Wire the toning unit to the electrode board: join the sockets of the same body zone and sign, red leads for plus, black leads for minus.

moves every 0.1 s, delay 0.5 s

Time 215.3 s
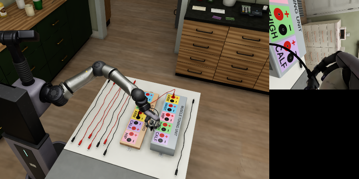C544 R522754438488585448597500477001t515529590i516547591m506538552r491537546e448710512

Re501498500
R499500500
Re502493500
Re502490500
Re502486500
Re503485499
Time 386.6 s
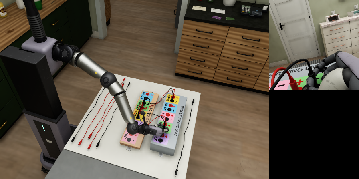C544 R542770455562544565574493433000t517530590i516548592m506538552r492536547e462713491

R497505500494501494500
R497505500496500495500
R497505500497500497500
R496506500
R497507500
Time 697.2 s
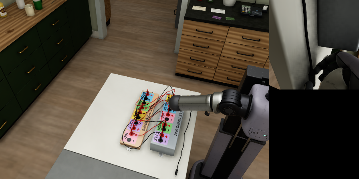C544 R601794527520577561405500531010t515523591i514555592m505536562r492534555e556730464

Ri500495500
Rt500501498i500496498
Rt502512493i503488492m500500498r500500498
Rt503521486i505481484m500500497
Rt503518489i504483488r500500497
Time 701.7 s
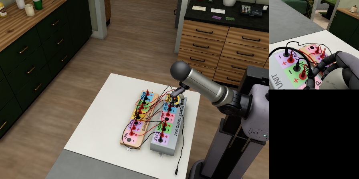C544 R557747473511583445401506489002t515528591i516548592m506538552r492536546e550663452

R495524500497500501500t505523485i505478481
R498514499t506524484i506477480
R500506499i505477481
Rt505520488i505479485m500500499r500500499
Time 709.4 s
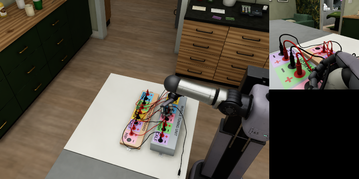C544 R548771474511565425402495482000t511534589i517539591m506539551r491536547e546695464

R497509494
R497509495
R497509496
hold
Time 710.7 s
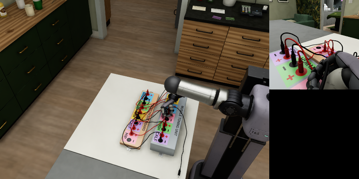C544 R549772473511564424402495481000t511534589i517536590m505539551r491536546e546697464

Rt504491501i498517501m500497508r501498506
Rt504489501i498519501m500498509r501498508
R501500499i497517501m500499508r501498507
Ri498510498m500500507r500498505
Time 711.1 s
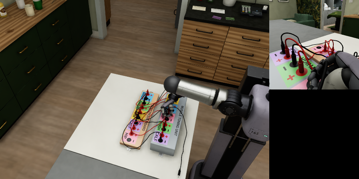C544 R549772473512564424402496481000t511535589i517536590m505539552r491537546e546696464

R501500498i498504497r500500502
Rm499501505
R499496499500499499500i499497497r500501499
R498492499501497497500i500494498m499502503
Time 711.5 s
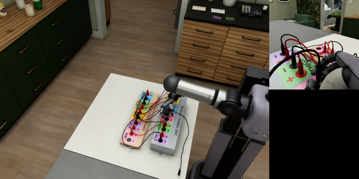C544 R548771473511564424402495481006t514527590i516554593m506536559r492534553e546695464

R497489499501496496500i500492497
R497489499501496496500i501491497
R498492499500497497500i500495500m500500499
R499495499
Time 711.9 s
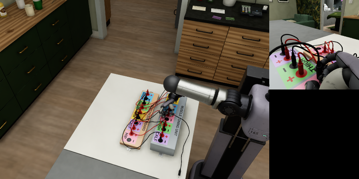C544 R549771473511564424402495481013t515524590i513564592m505536563r492534556e546695464

R500498499500499499500m500500498
Ri500500501
hold
hold
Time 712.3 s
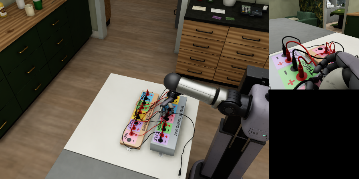C544 R548768473517564425403499477011t515523590i515556590m505537565r492534555e546691464

hold
hold
hold
hold
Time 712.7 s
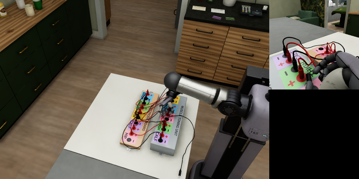C544 R548767473518564426403500476010t515524590i514555591m505537563r492534555e546690464

R501498496
R502498494t500504500i500496500
R502498494i501495500
Rt500504500i501495500
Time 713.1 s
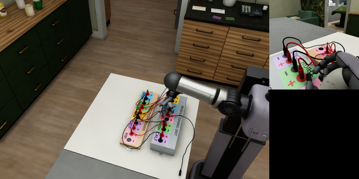C544 R547767473518564426403500476010t515524590i515556592m505537563r492534555e546690464

Ri501495500
Ri500496500
Rt500501500
Rt500502500
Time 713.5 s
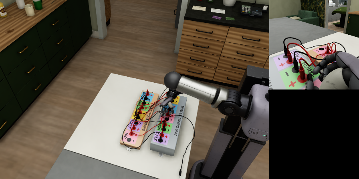C544 R548767472518564425403500476007t515525590i515554592m505537563r492534555e546689463

Rt500499500i500498499
Rt500505497i501493496m500500498r500500499
Rt500502499i500497499m500500499r500499500
Rt501508497i501494497m500500498r500500498
R500501500t500500502i499504502m500500501r500500501
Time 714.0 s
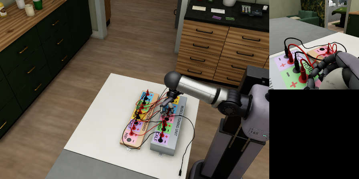C544 R548767472518564425403500476001t515529590i515548592m505537563r492534555e546688463

R500502501i499504502r500500501
R500504502
R500504502
R500504501
R500504499
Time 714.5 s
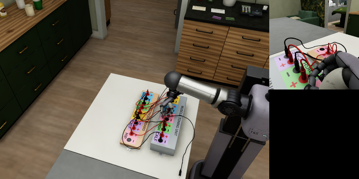C544 R548767472518564426403500476000t515533588i516543590m505537561r492534554e546688463

R500504498
R501504498
R501504498
R502504498
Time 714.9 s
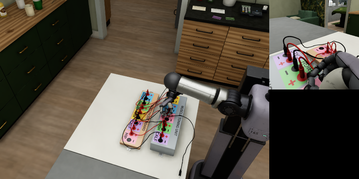C544 R548768473518564426403500476000t515532591i515547592m505537562r492534556e546690464

R501503499
R501503500
R500502500
R499502499t499499500
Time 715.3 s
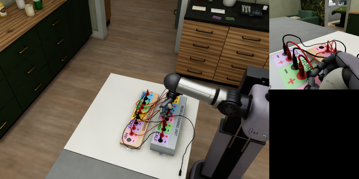C544 R548770473518564425403500476000t515532591i515547592m505537562r492534556e546691464

R499502497
R500501496
hold
R501500497
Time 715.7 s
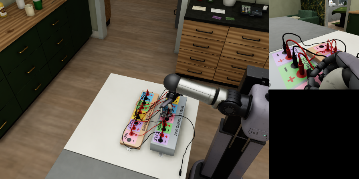C544 R548771473518564426403500476000t515532591i515548592m505537562r492534556e546693464

hold
hold
R499499497504506500500
R498498495508513499500e500480496
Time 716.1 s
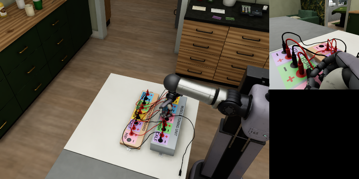C544 R547771472518564426403500476000t514531591i515547592m505537562r492534556e546693464

R497497493510518498500t501501500e500474494
R497497492511520498500t501499500i500502500
R496498492512520498500
R496498492512521498500t500497500i500503500
R497499494512521498500
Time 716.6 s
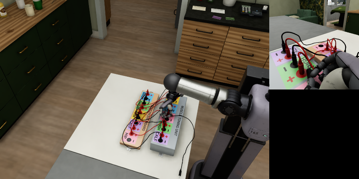C544 R547772472516566426402501479000t514531591i515547592m505537562r492534556e546692464

R499499495512521498500t500496500i500503500
R500499496511520498500i499502500
R501500498511520498500t500497500i499503500
R501500498511520498500t500497500i499503500
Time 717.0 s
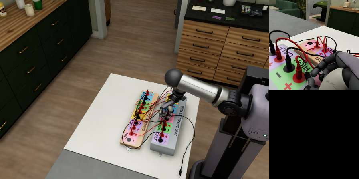C544 R545771470502574433400504502000t515530591i515549592m505537562r492534556e546683462

R501501499512521498500
R501501498512521498500e504485494
R502501498511520497500
R502501499508514498500
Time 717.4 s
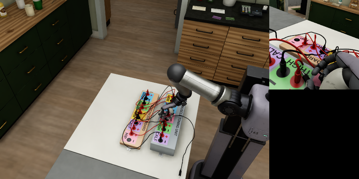C544 R544771469489582445403504526005t515527591i515552592m505537562r492534556e548674460

R502500499
hold
hold
hold
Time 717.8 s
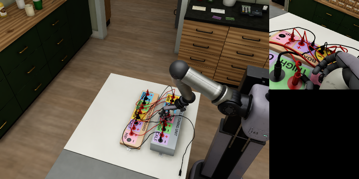C544 R544772469479589460412501548009t515524591i514555592m505537562r492534556e550668459

hold
R501504499
R501508500500501500500
R501510500
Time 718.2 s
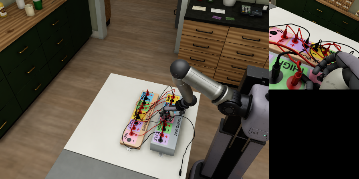C544 R544772470477591466417500556009t515524591i514555592m505537562r492534556e550666458

R501510499
R501507499
hold
R500502499
hold
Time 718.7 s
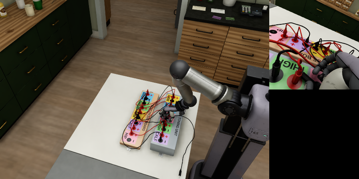C544 R544774470477591466417500556009t515524591i514555592m505537562r492534556e550668459

hold
Rt500504500i501496500
Rt500505500i501495500
Ri501495500
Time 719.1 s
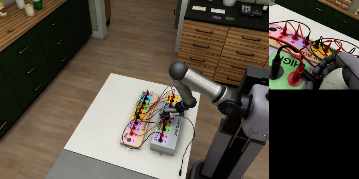C544 R544776470477591467418500557009t515524591i514555592m505537562r492534556e549670460

Ri500495500
Rt500497499i500499499
Rt501508495i502490494m500500499r500500498
Rt502518489i504482487m500500497
Rt504524484i505478482r500500497
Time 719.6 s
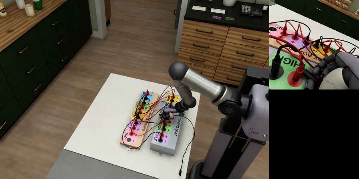C544 R544776470477591467418500557004t515528591i515551592m505537562r492534556e549670460

Rm500500497
R501500499500500500500t504523485i505478483m500500497r500500498
Rr500500498
Rt503523484m500500497r500500498
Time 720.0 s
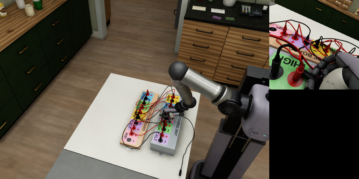C544 R544776470477591467418500557001t515528589i516548591m505537562r492534555e549670460

Rt504524483i506477481r500500498
hold
Rm500500498r500500498
hold
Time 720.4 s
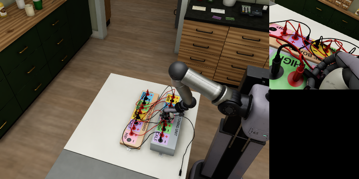C544 R544776470477592467417500556000t515530589i516547591m505537558r492534552e549670460

hold
R501495500t504525482m500501499r500501499
R502491502500500500500
R504486504499498498500
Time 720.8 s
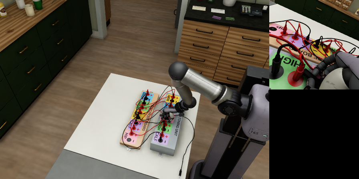C544 R544776470477592467417500556000t515530590i515547592m505537555r492534550e549670460

R506482507498496497500
R507480508497492496500i506476480r500501499e505482491
R507478509497488495500e505483489
R505476508498484495500
R504473506498481496500
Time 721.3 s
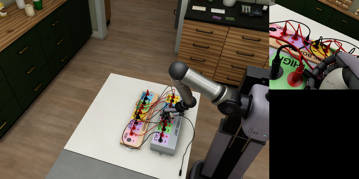C544 R545775470477592467417500556000t515530590i515547592m505538553r492535548e549669459

R502471503499479498500
R502470500500477499500
R501470498500476501500
R500470497501475503500e504488488
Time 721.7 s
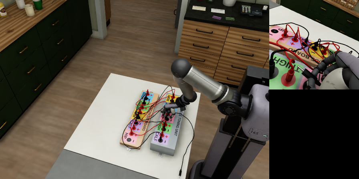C544 R547769473483591463414505550000t515530590i515547592m505538553r492536547e551664457

R498472496500475505500
R498474496500475506500
R498479496500477505500
R499484496500480504500
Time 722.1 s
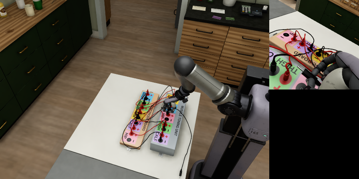C544 R548761474495591460405508529000t515530590i515547592m505538553r492536547e554658453

R499490497500487503500
hold
hold
hold
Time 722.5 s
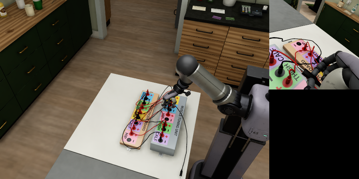C544 R547751473503592460400504502000t515530590i515547592m505538553r492536547e555654450

hold
hold
hold
R501500499
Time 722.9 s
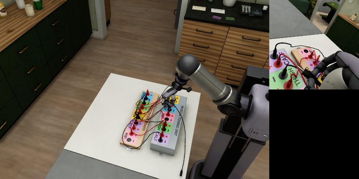C544 R547748473506592461401500484000t515530590i515547592m505538553r492536547e556653449

hold
hold
hold
hold
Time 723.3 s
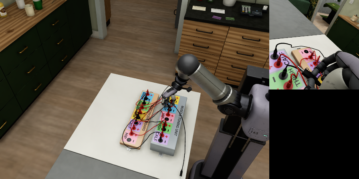C544 R547747473506592461401500484000t515530590i515547592m505538553r492536547e556653450

hold
hold
hold
hold
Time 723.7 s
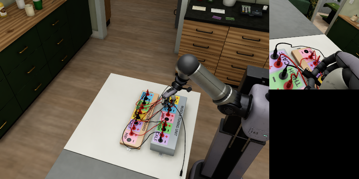C544 R547748473506592461401500484000t515530590i515547592m505538553r492536547e556653450

hold
hold
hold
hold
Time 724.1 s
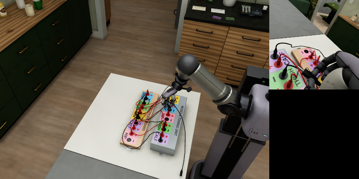C544 R547748473506592461401500484000t515530590i515547592m505538553r492536547e556653450

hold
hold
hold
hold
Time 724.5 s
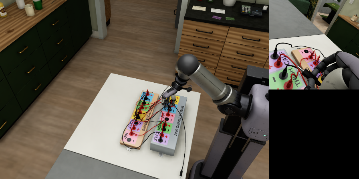C544 R547748473506592461401500484000t515530590i515547592m505538553r492536547e556653450

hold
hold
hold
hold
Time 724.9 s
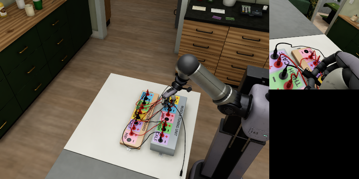C544 R547748473506592461401500484000t515530590i515547592m505538553r492536547e556653450

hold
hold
R501499501 B501500500
R501499502 B502501500
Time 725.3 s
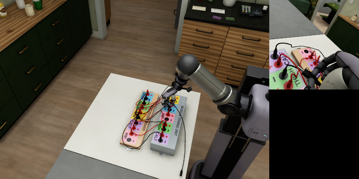C544 R547748473506592461401500484000t515530590i515547592m505538553r492536547e556653450

R501500503 B504501501
R501499504 B505501501
R501499506 B505501501
R501499508 B506502500
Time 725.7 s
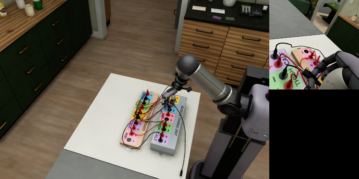C544 R547748473506592461401500484000t515530590i515547592m505538553r492536547e556653450

R503500510 B507502500
R503500510 B508502501
R503499511 B509503501
R502499513 B510503501
